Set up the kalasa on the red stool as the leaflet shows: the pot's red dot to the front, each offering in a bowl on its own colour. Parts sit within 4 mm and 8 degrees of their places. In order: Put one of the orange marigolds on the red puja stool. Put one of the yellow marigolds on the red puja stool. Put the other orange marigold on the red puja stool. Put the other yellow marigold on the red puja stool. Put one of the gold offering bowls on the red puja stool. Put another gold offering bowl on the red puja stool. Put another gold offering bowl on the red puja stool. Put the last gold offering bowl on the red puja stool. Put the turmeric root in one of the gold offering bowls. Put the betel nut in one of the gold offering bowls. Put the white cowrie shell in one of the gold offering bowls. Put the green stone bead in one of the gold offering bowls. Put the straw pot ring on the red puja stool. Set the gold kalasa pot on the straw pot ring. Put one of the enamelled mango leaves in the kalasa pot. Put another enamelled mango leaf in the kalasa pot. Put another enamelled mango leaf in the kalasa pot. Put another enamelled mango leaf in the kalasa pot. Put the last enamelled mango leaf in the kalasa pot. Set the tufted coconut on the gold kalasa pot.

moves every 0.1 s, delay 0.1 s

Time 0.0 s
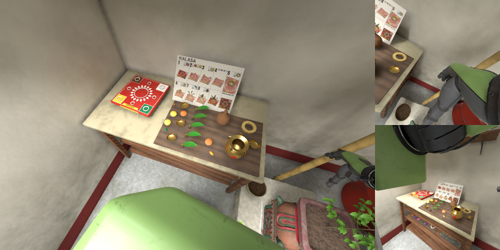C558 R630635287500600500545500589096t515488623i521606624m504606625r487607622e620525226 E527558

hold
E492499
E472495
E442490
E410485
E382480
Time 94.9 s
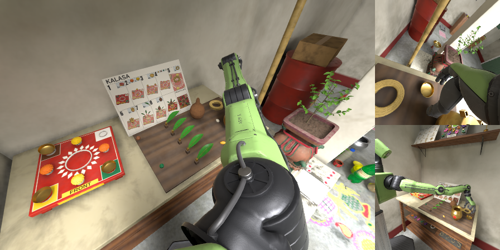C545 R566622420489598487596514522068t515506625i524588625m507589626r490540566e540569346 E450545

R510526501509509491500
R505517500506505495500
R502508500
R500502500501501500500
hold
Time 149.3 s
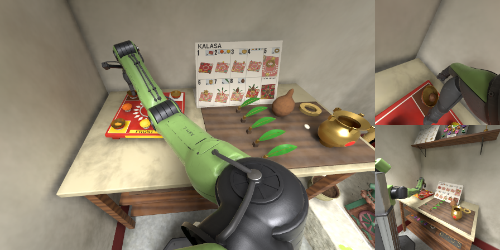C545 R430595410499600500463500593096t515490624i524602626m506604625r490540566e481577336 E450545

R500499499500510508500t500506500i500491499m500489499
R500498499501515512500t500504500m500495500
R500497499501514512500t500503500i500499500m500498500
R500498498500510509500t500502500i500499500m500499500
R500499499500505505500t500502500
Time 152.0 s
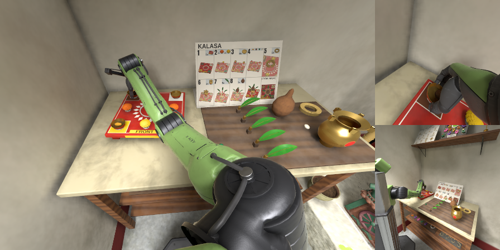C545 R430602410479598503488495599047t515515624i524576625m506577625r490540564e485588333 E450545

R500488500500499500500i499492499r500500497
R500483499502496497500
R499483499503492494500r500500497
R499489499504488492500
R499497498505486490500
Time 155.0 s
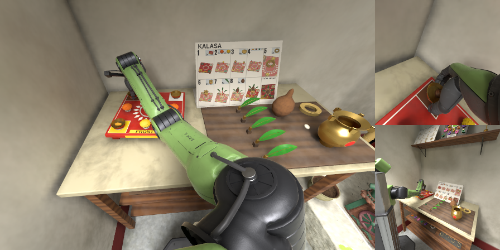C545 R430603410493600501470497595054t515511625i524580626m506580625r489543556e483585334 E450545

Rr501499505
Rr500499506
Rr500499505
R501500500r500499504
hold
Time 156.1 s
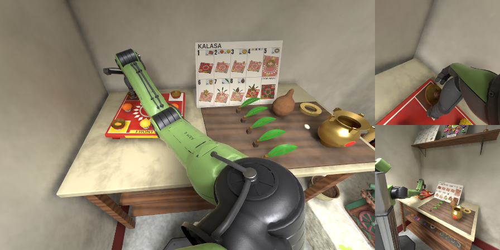C545 R430599410493600501470497595071t515504624i524589626m506590625r490540566e483583334 E450545

R500488500
R500496500500500500500
hold
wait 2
Ri499501500m500499500
Rt500496500i497505500m499488498
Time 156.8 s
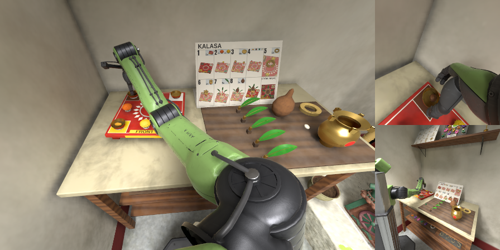C545 R430594410493600501470497595071t515504624i524589626m506590625r490540566e482580335 E450545

Rt500491500i495511500m499466482
Rt501486499i494514499m500459463
Rt500488499i494510498m501468458
Rm501487471
hold
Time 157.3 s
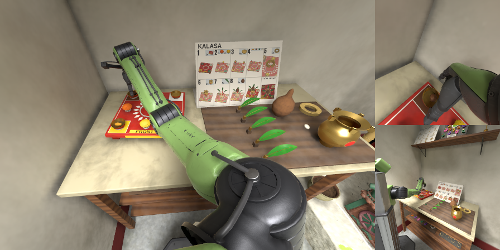C545 R430594410493600501470497595071t515489623i516604624m506545585r490540566e482580335 E450545

Rm500499494
Rm500500495
R500501501500498498500t500512502i500492502
R502503502499495495500t500515502i500489502
R502504502499494495500i500488501
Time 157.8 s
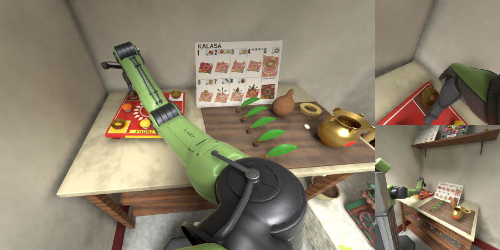C545 R430595410495600501467498595064t515493624i515601625m506544574r490540566e482580335 E450545

R502502502500496496500i500489500
R501501501500497498500i500490499
R500500501500499499500t500502498i500490500
R500500500t500507499i500489500
Rt500509499i500488500
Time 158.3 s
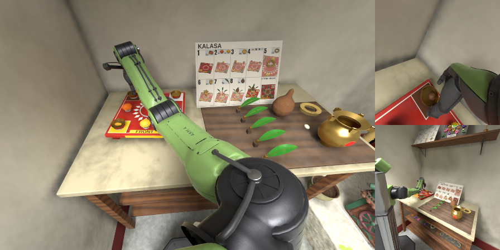C545 R431596411500600500462500592043t515505625i515583625m506544574r490540566e481577336 E450545

Rt500510500i500488500
Rt500511500i500490500
Rt500510500i500495500
Rt500510500i499496500
Rt501500500i500497500
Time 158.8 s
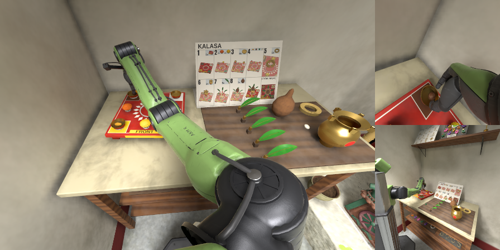C545 R431596411500600500462500593021t515520624i515569626m506544574r490540566e482577336 E450545

Rt501503499i501492498m500500499r500500499
Rt500501500i500499500m500500501r500500501
Rt500505499i500497499m501500500r500501500
Rt499502501i499503501m500500501r500500501
Rt500501500i500499500
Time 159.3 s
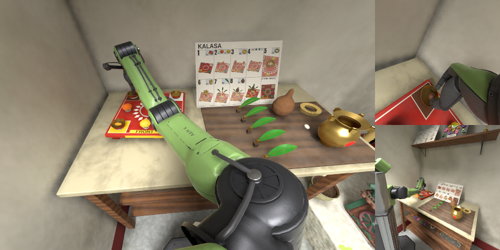C545 R431596411500600500462500593014t515525624i516564625m506543574r490541566e481577336 E450545

Rt500505499i500496499m500500499r500500499
Rt500502500i500502500m500500501r500499500
Rm500500501r500500501
Rm500500501r500500501
Rt500499500
R500501500t500503499i500497499m500500499r500500499
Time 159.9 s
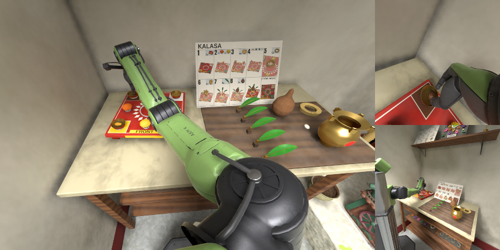C545 R431596411500600500462500593013t515527624i515567625m506543575r490540567e481577336 E450545

R500504500t500505499i500496499m500500497r500500497
R500506499t500502500i500499500m500500499r500500499
R500507499t500502500i500499500m500500498r500500499
R500507500t500501500i500499500m500500498r500501498
R500506500500501500500t500498501i500501501m500500501r500500501
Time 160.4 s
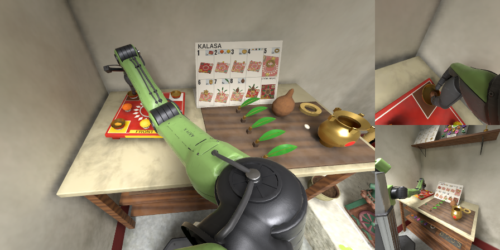C545 R431599411500600500462500593008t515530624i516564625m506544572r490540565e482579335 E450545

Ri499502501
R500501500500500500500
Rt500499500r500500501
Rt500506500i500495500
hold
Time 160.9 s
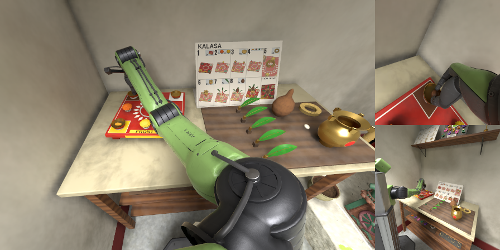C545 R431600411500600500463500593009t515529624i515564625m507543574r490540566e482580335 E450545

Ri501494500
Rt500503499i500496499
Rt500504498i501495498m500500498r500500498
Rm500500497r500500497
Rm500500497
Ri500497499m500500497r500500497
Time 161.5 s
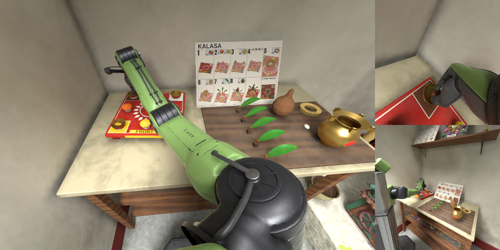C545 R431600411500600500463500593006t515531624i515561625m507544572r490540564e482580335 E450545

hold
hold
R499499499
hold
R498499499
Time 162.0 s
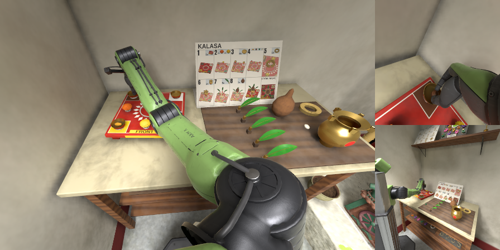C545 R431600411500600500463500593006t515532624i515562625m507544569r490540561e482580335 E450545

R497500499500499500500
R497500498
R497501498500499500500t501503499i500497499m500500499r500501499
hold
R499501500t500501500
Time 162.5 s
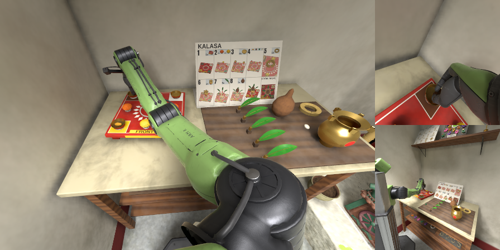C545 R429600410500600500461500592002t515535623i516559625m507544569r490541561e481580335 E450545

R499501500
Ri500499500
hold
Rt500501500
Rt500502500i500499500
hold
R501500500i500498500
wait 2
Rt500501500i500500499
